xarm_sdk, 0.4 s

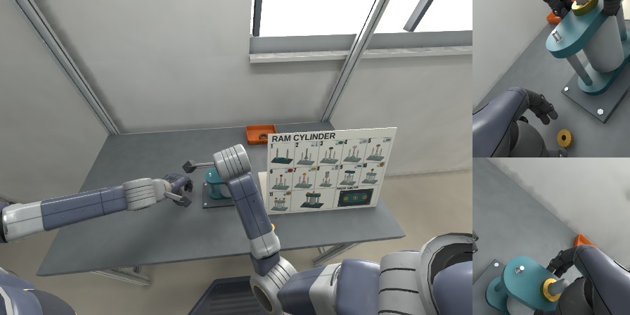R 466 -4 136, 1 -1 -100, 100 1 1, 53, tips 15 13 124, 24 80 126, 6 80 125, -10 43 56, -22 41 51. L 443 156 51, 0 0 -100, -94 34 0, 42, tips 15 -18 125, 24 -75 126, 6 -76 125, -10 -40 66, -21 -39 60. Base. Head -5 50. Camera 110 -5 648, 64 -6 -77, -9 -100 0
right.set_servo_cartesian([465.9, -4.2, 136.3, 179.5, 0.7, 90.3])
right.set_gripper_position(467)
right.move_thumb(15.0, 12.5, 124.5)
right.move_index(23.8, 80.3, 125.6)
right.move_middle(6.5, 80.4, 125.4)
right.move_ring(-9.9, 42.7, 55.8)
right.move_little(-21.7, 41.3, 50.8)
left.set_servo_cartesian([443.1, 155.6, 50.7, -179.9, -0.2, -109.7])
left.set_gripper_position(375)
left.move_thumb(15.0, -18.1, 124.5)
left.move_index(23.6, -75.2, 125.8)
left.move_middle(5.9, -75.6, 125.4)
left.move_ring(-9.8, -40.3, 66.2)
left.move_little(-21.3, -38.8, 59.9)
base.move(0.0, 0.0, 0.0)
head.move(-4.9, 49.9)

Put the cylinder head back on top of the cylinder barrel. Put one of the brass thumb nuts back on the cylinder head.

right.set_servo_cartesian([465.7, -4.2, 136.0, 179.4, 0.7, 90.3])
right.set_gripper_position(547)
right.move_thumb(14.9, 7.3, 124.3)
right.move_index(24.0, 85.2, 125.4)
right.move_middle(6.6, 85.4, 125.5)
right.move_ring(-10.1, 43.0, 55.6)
right.move_little(-21.3, 41.3, 50.7)
left.set_servo_cartesian([443.0, 155.5, 50.9, -179.9, -0.2, -109.7])
left.set_gripper_position(377)
left.move_thumb(15.0, -17.9, 124.6)
left.move_index(23.5, -75.6, 125.6)
left.move_middle(5.8, -75.8, 125.4)
left.move_ring(-9.9, -39.7, 66.4)
left.move_little(-21.4, -38.8, 59.6)
base.move(0.1, -0.2, 0.0)
